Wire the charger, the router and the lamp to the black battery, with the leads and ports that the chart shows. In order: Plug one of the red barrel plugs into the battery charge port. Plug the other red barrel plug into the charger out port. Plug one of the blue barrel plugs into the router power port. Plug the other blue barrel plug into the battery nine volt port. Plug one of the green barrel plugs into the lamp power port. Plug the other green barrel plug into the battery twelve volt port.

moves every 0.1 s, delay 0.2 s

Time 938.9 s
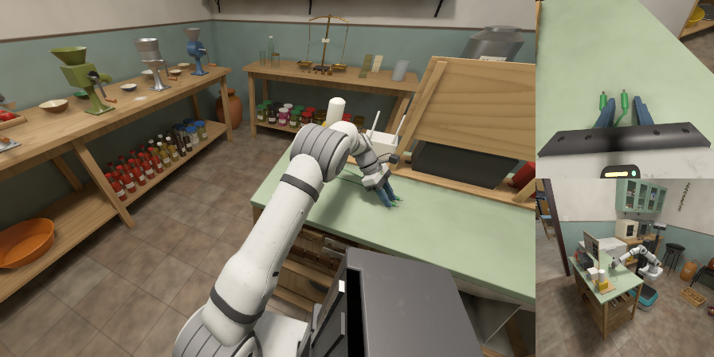C539 R605633380553571454434500425033e523553338 E425540

hold
hold
hold
hold
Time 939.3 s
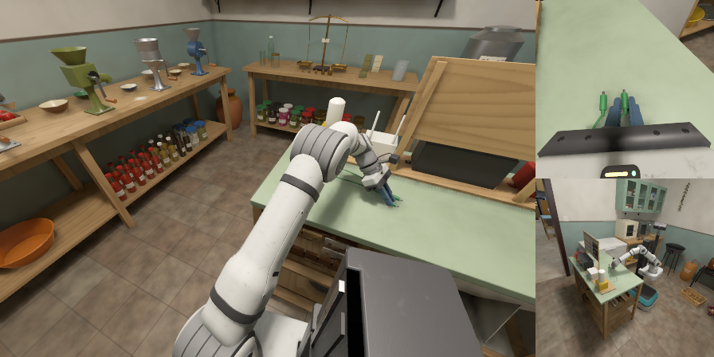C539 R605633380553571454434500425012e523553338 E425540

hold
R500488500501500499500
R500474500503499498500
R499460500505497499500
R499452500505495501500
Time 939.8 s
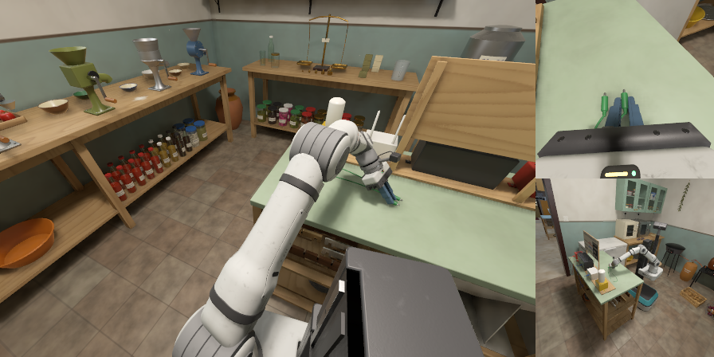C539 R605628380555571456435503424012e522550336 E425540

R498447500505492504500
R497446500505489505500
R497446499505488504500
R497447499505487503500
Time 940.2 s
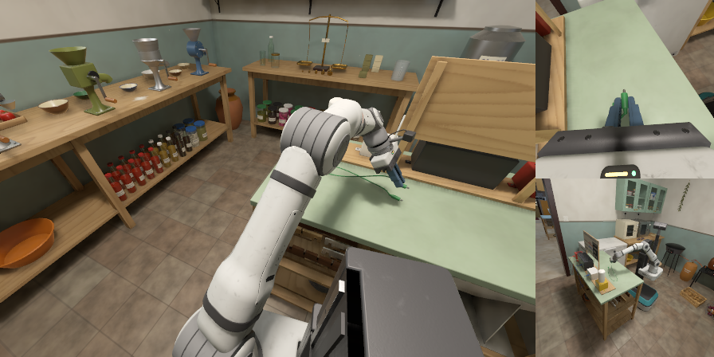C539 R604606380556577468444506417012e516539327 E425540

R496447499505487502500
R495446498505487501500
R495446498505486500500
R495446498505486499500
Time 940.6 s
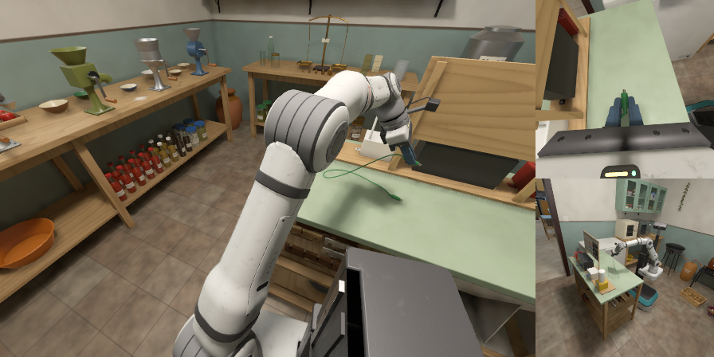C539 R603583380558580485461511409012e510530316 E425540

R495446497504486498500
R494446496504485496500
R494445496504485495500
R493445496504485495500
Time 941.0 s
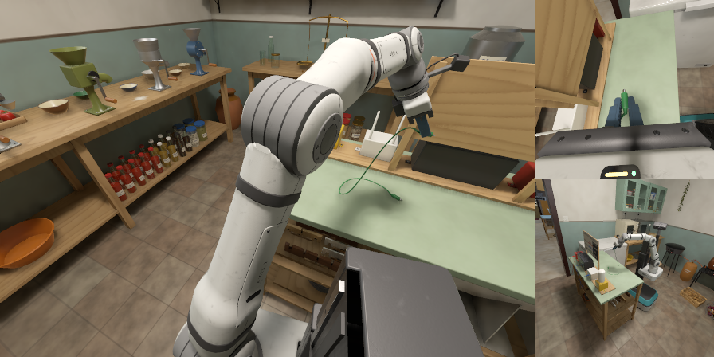C539 R600559378561579504483518403012e504523306 E425540

R494446496503486494500
R493445495503486492500
R492445495503486491500
R492445494503486490500
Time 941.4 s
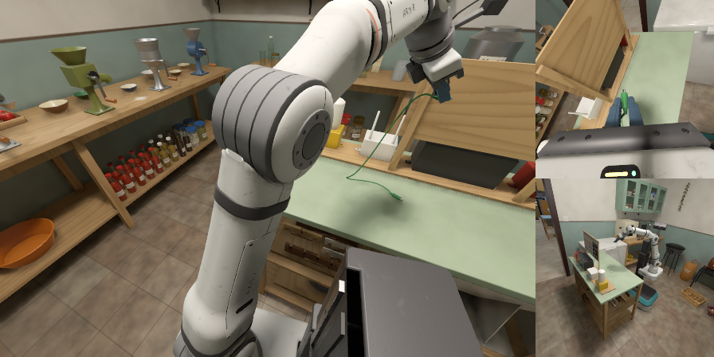C539 R598535377565572522506524403012e499520298 E425540

R493445494502487489500
R492444494501487488500
R491445494501487487500
R491445493501488486500
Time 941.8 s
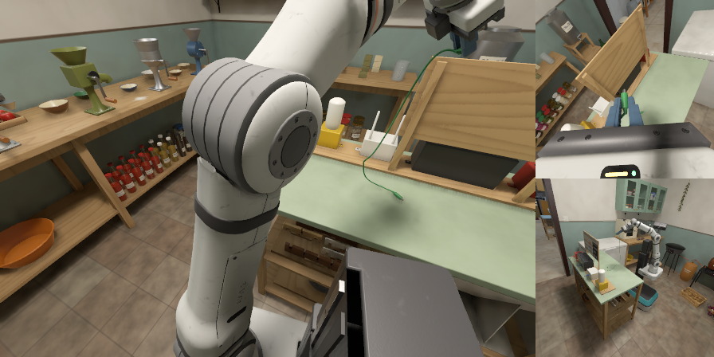C539 R595510374570560539530524408012e495518293 E425540

R491445492501489485500
R491445493501490484500
R490446492501490484500
R488448493500491484500
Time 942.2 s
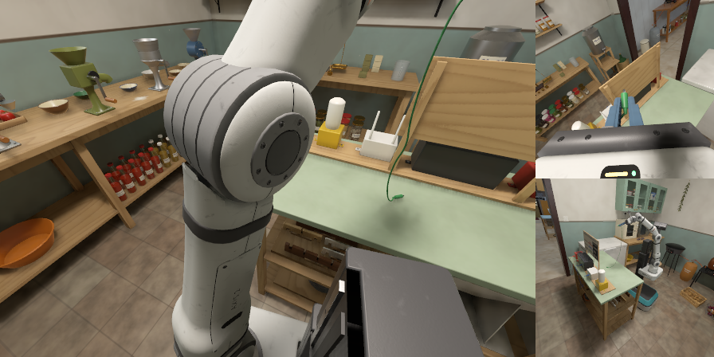C539 R591486371573544552550517415012e493517290 E425540

R479451495500492485500
R468457499501492488500
R456471503501493494500
R450487508501494500500
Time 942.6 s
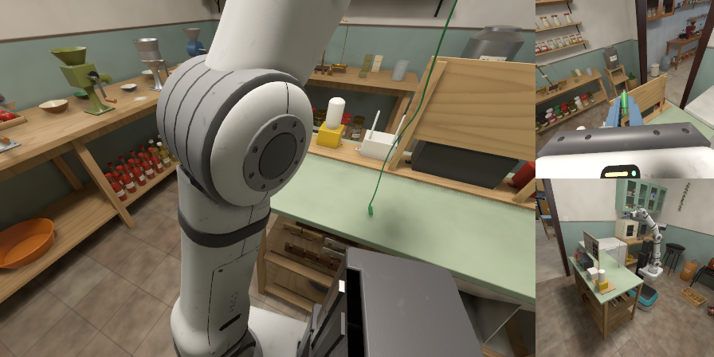C539 R582465369573527562563505423012e491516288 E425540

R447500511501494504500
R447508512500494507500
R447512512499493508500
R447514513499493508500
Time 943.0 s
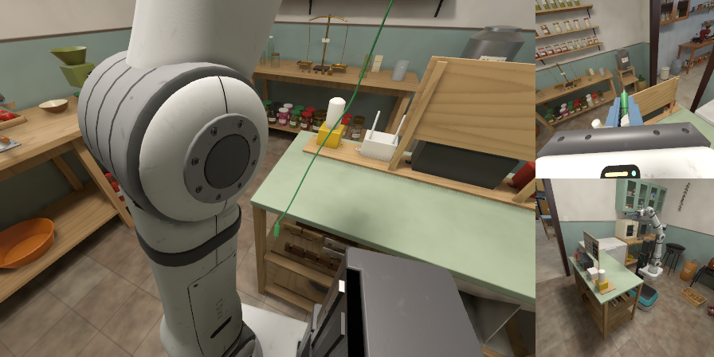C539 R559463373567529569570509429012e482514282 E425540

R447516512498493508500
R448518512497493507500
R449519513497493507500
R449521512497493507500
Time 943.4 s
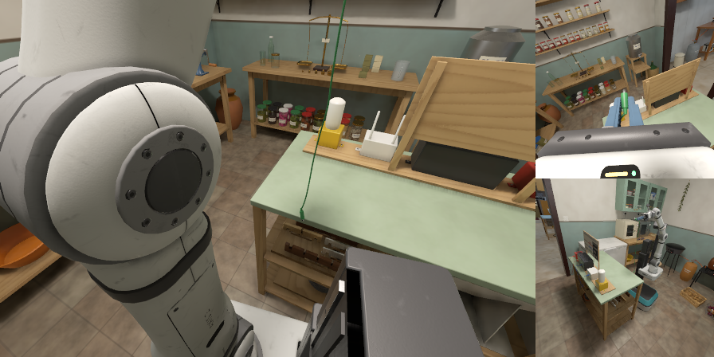C539 R536470377556538574575514435012e476514274 E425540

R449522512496493507500
R449523512495494507500
R450524512495494506500
R451525512495494505500
